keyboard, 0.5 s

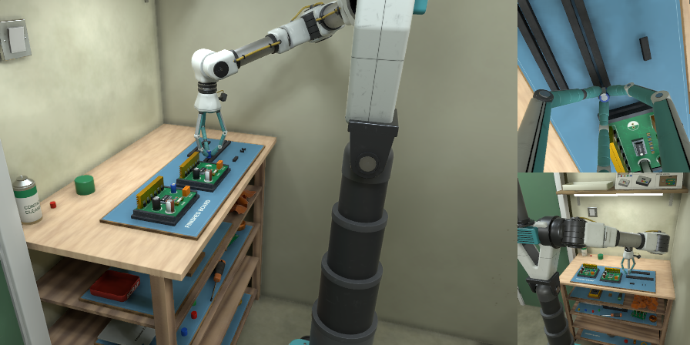R -151 523 1277, 0 100 0, 45 0 -90, 9, tips 0 -10 199, 10 6 199, -11 6 199. Base. Camera 567, 1 42 91, 100 -3 0

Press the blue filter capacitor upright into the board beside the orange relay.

> d1 r21 s1 x3
